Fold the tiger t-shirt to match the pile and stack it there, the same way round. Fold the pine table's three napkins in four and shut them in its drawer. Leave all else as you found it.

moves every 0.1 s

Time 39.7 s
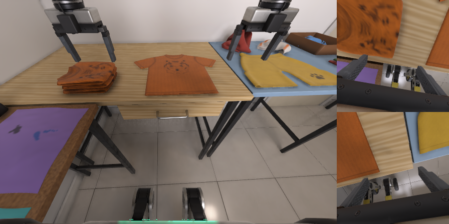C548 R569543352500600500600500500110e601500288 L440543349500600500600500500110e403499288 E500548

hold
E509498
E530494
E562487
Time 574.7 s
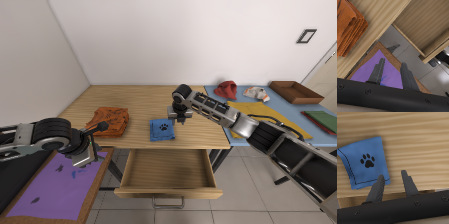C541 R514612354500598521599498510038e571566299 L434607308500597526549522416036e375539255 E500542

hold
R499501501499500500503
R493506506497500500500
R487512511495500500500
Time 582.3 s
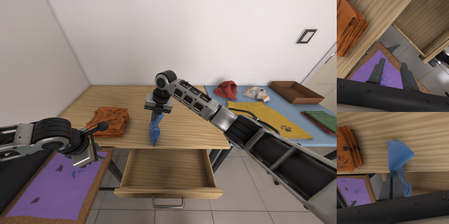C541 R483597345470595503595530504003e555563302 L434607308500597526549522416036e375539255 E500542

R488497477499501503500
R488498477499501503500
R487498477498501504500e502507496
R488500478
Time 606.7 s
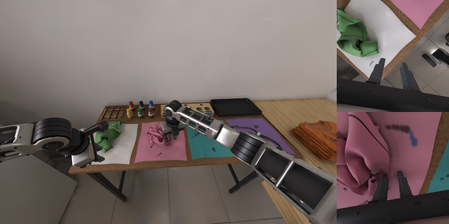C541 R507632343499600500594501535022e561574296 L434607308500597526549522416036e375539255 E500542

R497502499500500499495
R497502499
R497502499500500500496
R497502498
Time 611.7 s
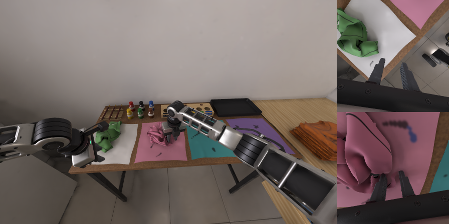C541 R507632342495600498595505530028e563575295 L434607308500597526549522416036e375539255 E500542

R498501499
R498501499500500500494
R497501499
R498501500500500500496
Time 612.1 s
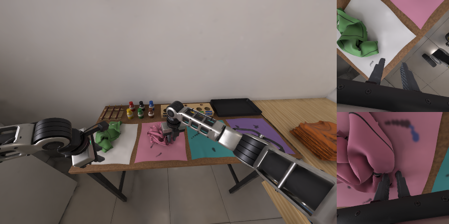C541 R506632341494600498595506530017e563575295 L434607308500597526549522416036e375539255 E500542

R498501500
R499501500500500500494
R498501499500500500494
R498502499500500500495
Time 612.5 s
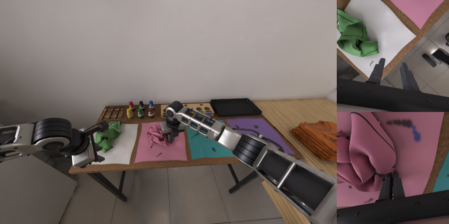C541 R505632341494600499595506530004e562575295 L434607308500597526549522416036e375539255 E500542

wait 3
R499501500
R499499500
R499496500
R499493500
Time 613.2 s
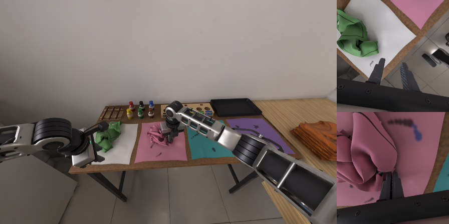C541 R504631341494600498595506530002e562575295 L434607308500597526549522416036e375539255 E500542

R499490500
R499487500
R499484500
R499483500
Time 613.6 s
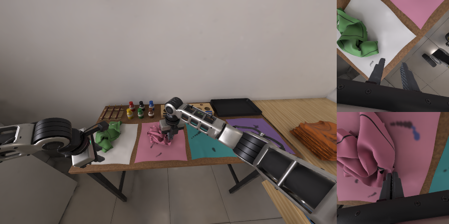C541 R504626341494600499595506530002e563574296 L434607308500597526549522416036e375539255 E500542

R499487500
R499494500
R500498500
hold
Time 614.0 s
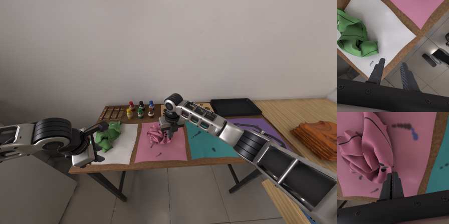C541 R504622341494600498595506530002e563572296 L434607308500597526549522416036e375539255 E500542

hold
hold
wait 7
R497489502501497500500
R494478504503495501500
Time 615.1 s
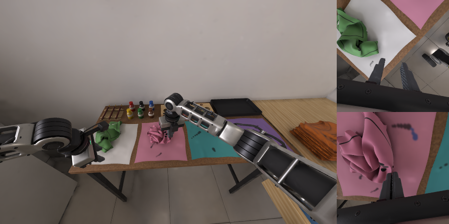C541 R503620341494600499595506532002e563572297 L434607308500597526549522416036e375539255 E500542

R493473505504493501500
R494474505504493501500
R495474505503493501500e502487507
R495475503503493501500e502487507
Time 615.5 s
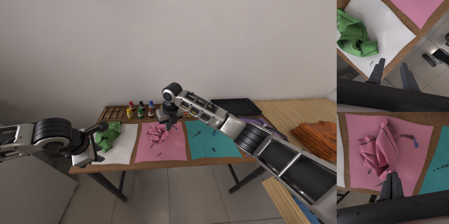C541 R501609343492600504591506542002e563567300 L434607308500597526549522416036e375539255 E500542

R496475503504493501500
R496474503504493502500
R497474503503493502500
R497475503504493501500
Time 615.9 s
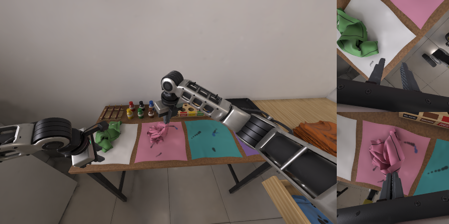C541 R499597345489599509586505551002e563562302 L434607308500597526549522416036e375539255 E500542

R497476502504493501500
R498475502504493501500
R498475502503493501500
R498475502503493501500
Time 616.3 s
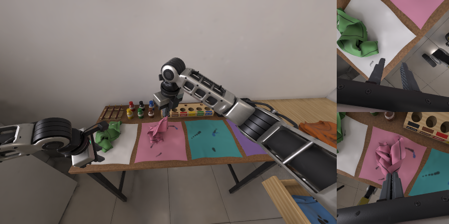C541 R498586346486598513580503560002e564557304 L434607308500597526549522416036e375539255 E500542

R498475501504493501500
R499475501504494501500
R499476501504493501500
R499476501504493502500e506484504
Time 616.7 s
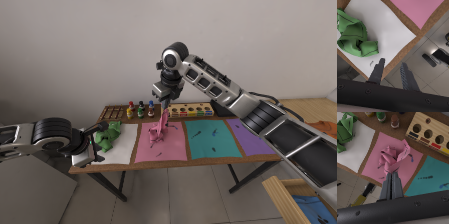C541 R497575346483597517573500568002e564553306 L434607308500597526549522416036e375539255 E500542

R500476501503493502500e509480504
R500476500503493502500e508482503
R501476500504494502500
R501476499504494502500
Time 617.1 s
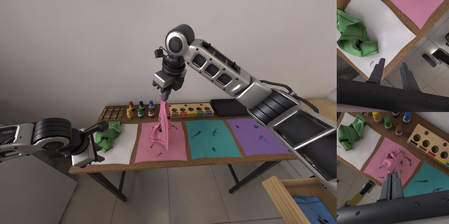C541 R497565346478595521566499575002e567545307 L434607308500597526549522416036e375539255 E500542

R502476499504494501500
R503476499504493501500e508484501
R504476498504493502500e513481500
R504477497504493502500e510483500
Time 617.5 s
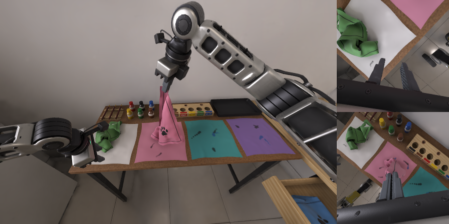C541 R499554345474593524558495581002e571539307 L434607308500597526549522416036e375539255 E500542

R504477497503494502500
R505477497503494502500
R506476497504493502500
R507477496504493502500
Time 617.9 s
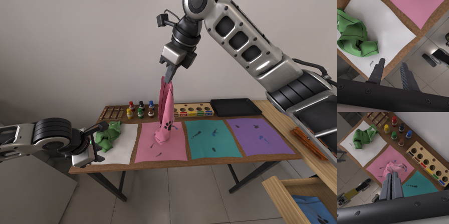C541 R501544344469591527550492586002e574534307 L434607308500597526549522416036e375539255 E500542

R507477496504494502500e511487498
R507477496504494501500e514482496
R508477495504493501500e512483496
R509478495504493502500
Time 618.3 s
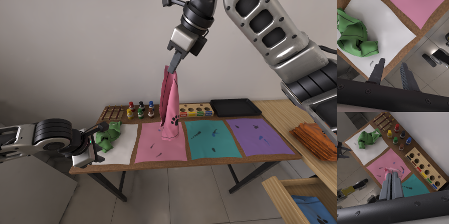C541 R504534342464589529542488590002e579528306 L434607308500597526549522416036e375539255 E500542

R509477495504494502500
R510477494504494502500
R510478493503493502500
R509479494503494502500e510489495
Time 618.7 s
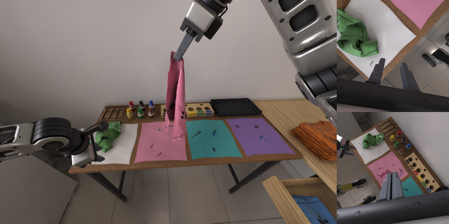C541 R508524340458586530533484593002e582524304 L434607308500597526549522416036e375539255 E500542

R505487497502496501500
hold
R500500500
hold
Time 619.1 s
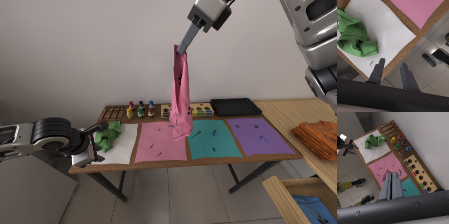C541 R510520339456585530530482594002e584522303 L434607308500597526549522416036e375539255 E500542

hold
hold
hold
B499500500
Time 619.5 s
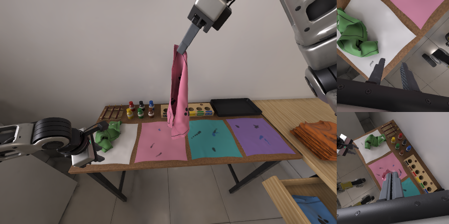C541 R510520339456585530530482594002e584522303 L434607308500597526549522416036e375539255 E500542

B494500500
B482500500
B468500500
R500498497501500500500 B455500500
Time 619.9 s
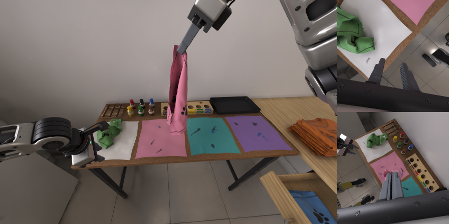C541 R510521339456585530530483594002e584522303 L434607308500597525549522416036e375539255 E500542

B447500500
B442500500
B441500500
B444500501
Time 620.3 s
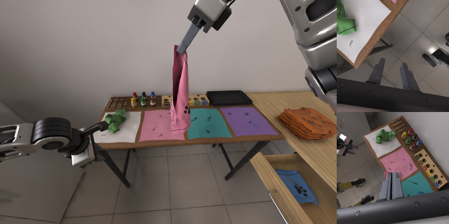C541 R510520339456585530530482594002e584522303 L434607308500597526549522416036e375539255 E500542

B452500501
R500501501 B462500500
B475500500
hold
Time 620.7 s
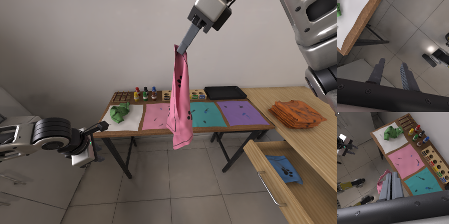C541 R510520339456585531530482594002e584522304 L434606308500597526549523416036e375539256 E500542

B501500497
B505500491
B507500483
B510500476
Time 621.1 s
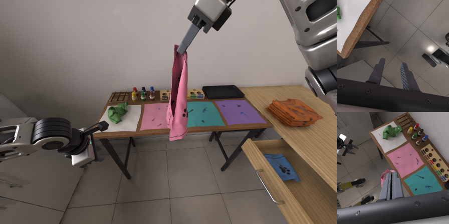C541 R510520339456585530530482594002e584522303 L434607308500597526549522416036e375539255 E500542

B513500470
B516499464
R501500500 L501500501 B519499457
B521499451
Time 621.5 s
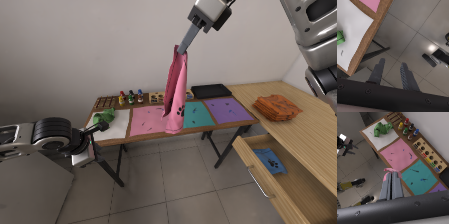C541 R510520339456585530530482594002e584522303 L434607308500597526549522416036e375539256 E500542

B523499446
B526498441
R501500500 B529498435
B530498431
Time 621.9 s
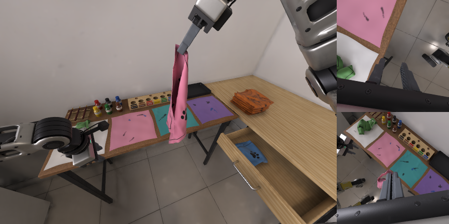C541 R510520338456585530530482594002e585522303 L434607308500597526549522416036e375539256 E500542

B532498428
R500500500500501500500 B533498425
B534498421
B535497419
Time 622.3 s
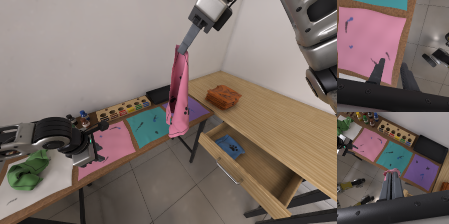C541 R510521339457585531531482593002e585522303 L434607308500597526549522416036e375539256 E500542

L501500500 B536497418
B537497417
B537497416
B537497417
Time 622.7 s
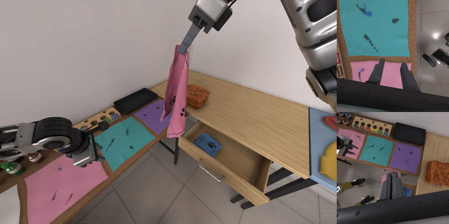C541 R510521339457585531531482593002e585522303 L434607308500597526549522416036e375539256 E500542

B536498418
B535498419
B534497421
B533497424
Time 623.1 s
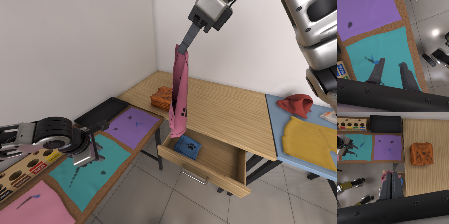C541 R510521339457585531531482593002e585522303 L435607308500597526549522416036e375539256 E500542

B532498427
B531498431
B529498435
B527499439
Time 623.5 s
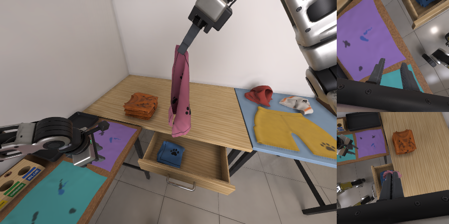C541 R510521339457585531531482593002e585522303 L434607308500597526549522416036e375539256 E500542

B524499444
B522499450
B519499457
B516500463
